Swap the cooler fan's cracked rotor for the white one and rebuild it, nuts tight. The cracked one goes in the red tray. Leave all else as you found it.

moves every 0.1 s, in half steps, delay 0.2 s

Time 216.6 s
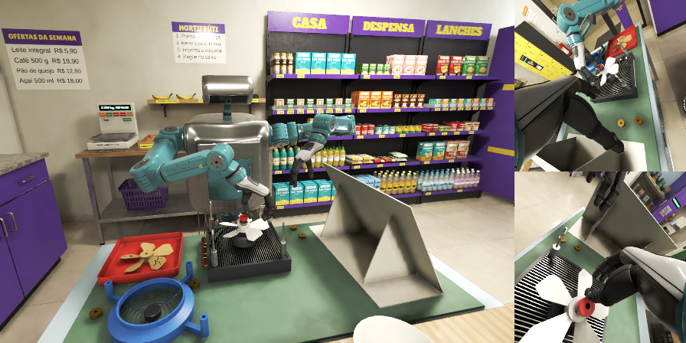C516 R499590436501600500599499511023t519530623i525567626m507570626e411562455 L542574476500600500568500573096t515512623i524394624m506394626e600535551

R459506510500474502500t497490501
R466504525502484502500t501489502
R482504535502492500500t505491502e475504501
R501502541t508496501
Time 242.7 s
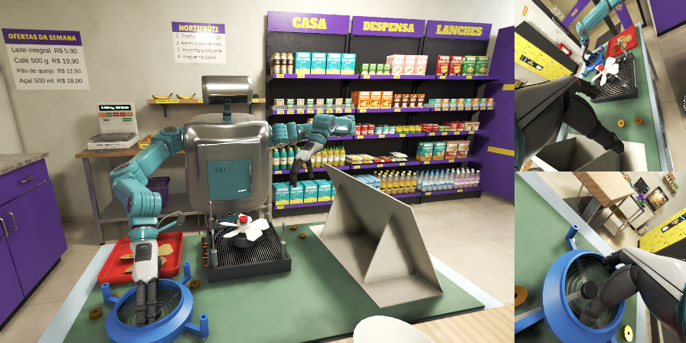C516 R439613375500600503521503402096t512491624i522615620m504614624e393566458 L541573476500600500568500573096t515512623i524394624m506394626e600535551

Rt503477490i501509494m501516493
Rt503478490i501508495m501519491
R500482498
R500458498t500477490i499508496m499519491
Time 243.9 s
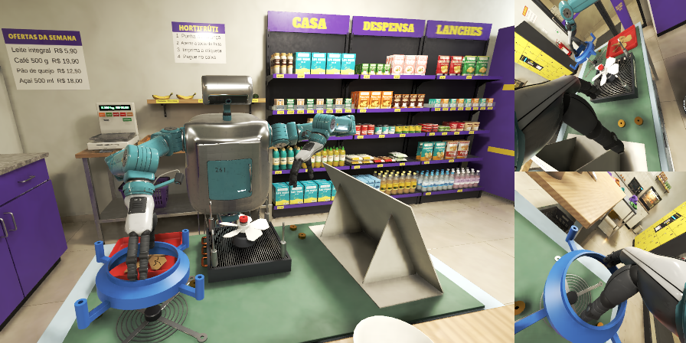C516 R441580377500600502516502401096t510493624i522618618m504618624e393549455 L541573476500600500568500573096t515512623i524394624m506394626e600535551

R561472577500506500500
R566488582502506500500
R568498584502506500500e517500498
R568502584502506500500e523500497
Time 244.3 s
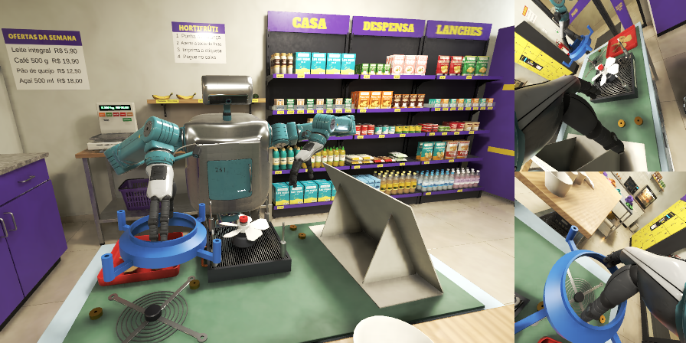C516 R452570391500600502512502401096t510493624i522618618m504618624e394548455 L541574476500600500568500573096t515512623i524394624m506394626e600535551

R568502584502504500500e532500495
R570502585502504500500
R570500583500504500500e546492496
R568498584500506500500e544470497
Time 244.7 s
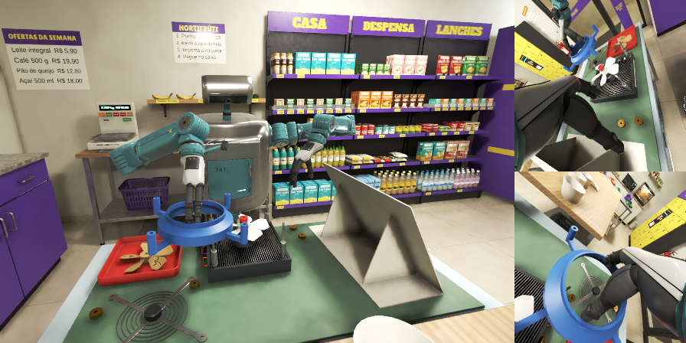C516 R466570409500600502508502400096t510493624i522618618m504618624e401548454 L541574476500600500568500573096t515512623i524394624m506394626e600535551

R568498584e543450499
R566500582502504500500e547442502
R558498572502504500500e548442506
R547498559502504498500e541448509
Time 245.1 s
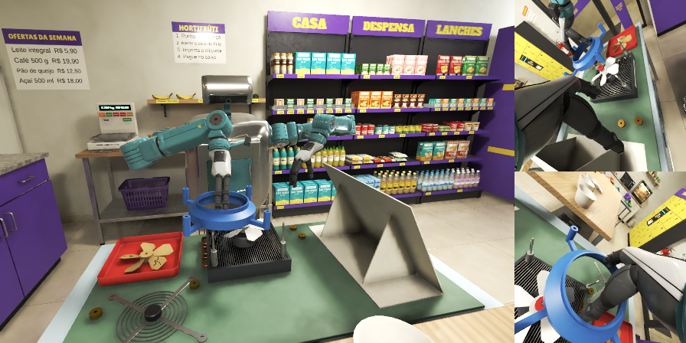C516 R481570427500600502504502400096t510493624i522618618m504618624e410539454 L541574476500600500568500573096t515512623i524394624m506394626e600535551

R532504540500502498500e529464508
R518510522e515480505
R507508508e503488503
R502502502e502498500
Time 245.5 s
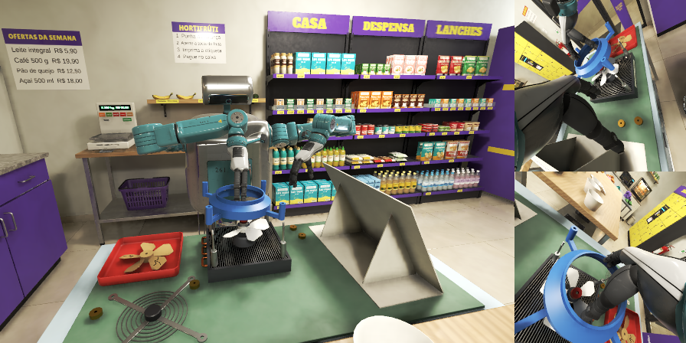C516 R490571438500600502502502400096t510493624i522618618m504618624e417531455 L541573476500600500568500573096t515512623i524394624m506394626e600535551

R500498500e502500500
hold
hold
hold
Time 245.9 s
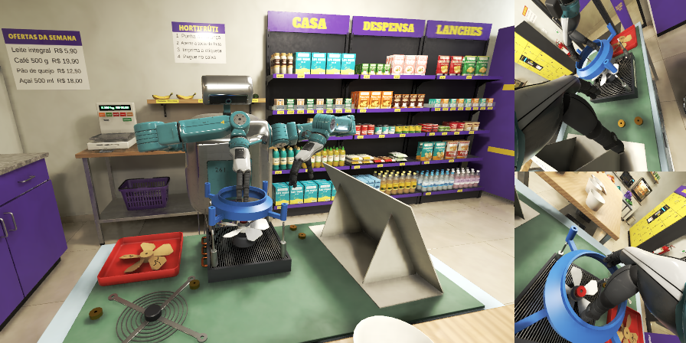C516 R490572439500600502502502400096t510493624i522618618m504618624e417531455 L541573476500600500568500573096t515512623i524394624m506394626e600534551

hold
R500500500
R498506498500504492500
R498512498501506486500
R498510498500504490500
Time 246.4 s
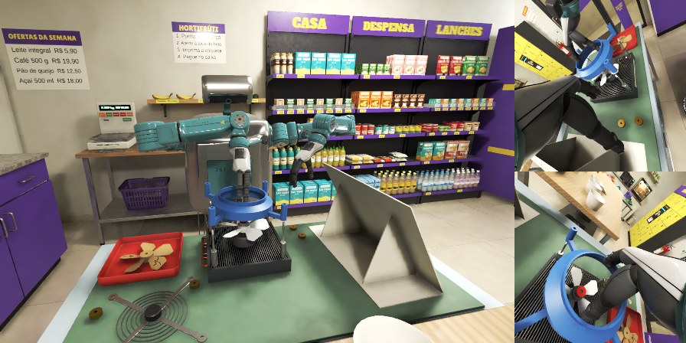C516 R490572439501600502502502400096t510493624i522618618m504618624e416532455 L541574476500600500568500573096t515512623i524394624m506394626e600534551

hold
hold
hold
hold
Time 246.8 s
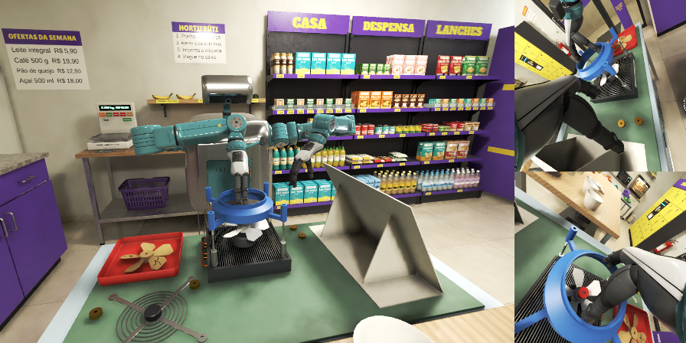C516 R490574438507600502499502400096t509493624i522618618m504618624e414533455 L541573476500600500568500573096t515512623i524394624m506394626e600534551

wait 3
R502500502
R503500505502502500500
R501504504
R500508502
R500510500
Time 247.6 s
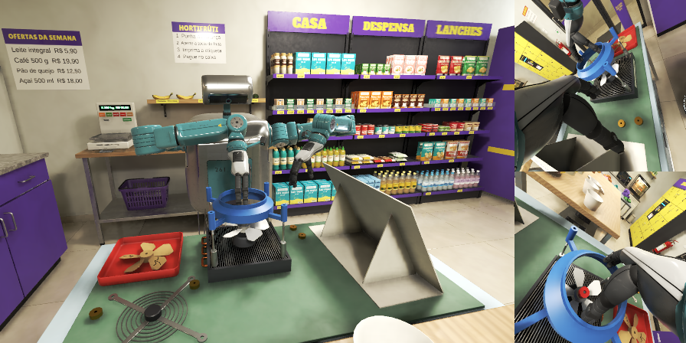C516 R491574439507600503498503400096t510493624i522618618m504618624e415534455 L541573476500600500568500573096t515512623i524394624m506394626e600534551

R500510500
R500512502
R500512502
R500510500
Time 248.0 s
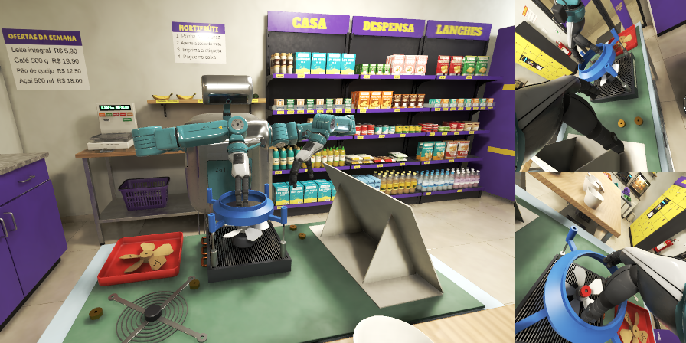C516 R491576439507600503498503400096t510493624i522618618m504618624e415535454 L541574476500600500568500573096t515512623i524394624m506394626e600534551

R500510500
R500508500
R500504500
hold
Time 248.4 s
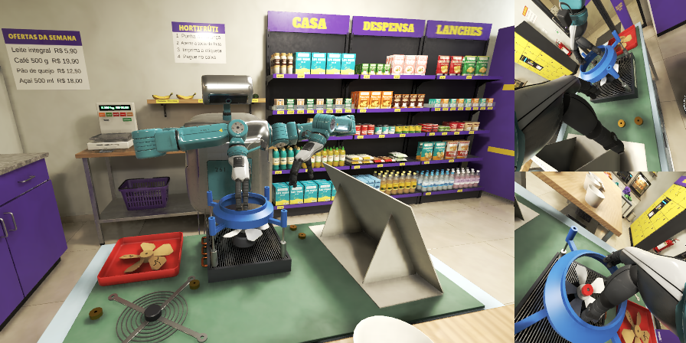C516 R491579439507600503498503400096t510493624i522618618m504618624e415536454 L541574476500600500568500573096t515512623i524394624m506394626e600534551

hold
R500502500
R500516500
R500532500
R500542500
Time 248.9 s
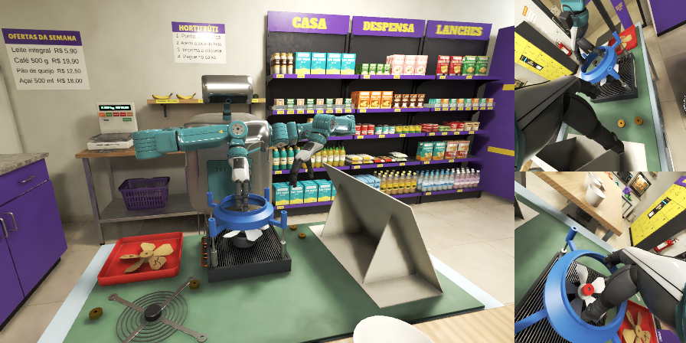C516 R491580439507600503498503400096t509493624i522618618m504618624e415537454 L541573476500600500568500573096t515512623i524394624m506394626e600534551

R500542500
R500536500e500514498
R500526500e498506500
R500514500
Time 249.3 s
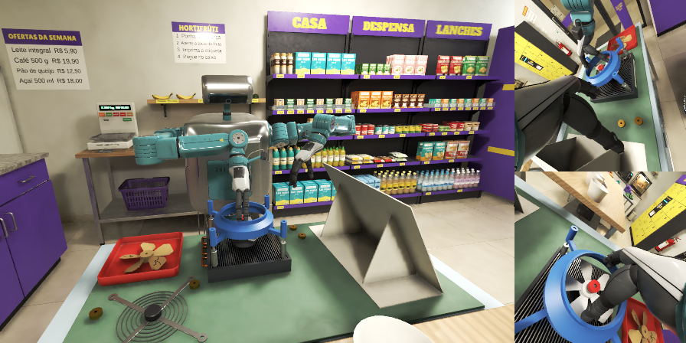C516 R491588439507600503498503400096t509493624i522618618m504618624e415542454 L541574476500600500568500573096t515512623i524394624m506394626e600535551

hold
hold
hold
R500502500t504483494i502492504m502495501
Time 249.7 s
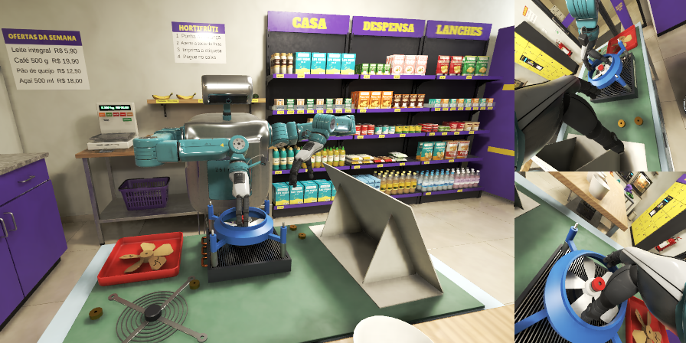C516 R491591439507600503498503400096t509493624i521618618m504618624e415542454 L541573476500600500568500573096t515512623i524394624m506394626e600534551

Rt506506500i502476507m503481501
Rt505512500i502472506m502477501
R502496502t503515501
R500468502t501512500i500487500m500489500
